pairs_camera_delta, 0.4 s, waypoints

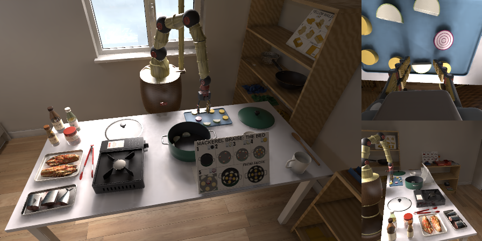R 183 -77 1651, 1 78 63, -96 18 -20, 67. Base. Camera 1022, -1 -77 -63

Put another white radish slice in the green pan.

position x=+0 y=+0 z=+0 grip=-13 | base forward=+0 left=+0 turn_left=+0.0
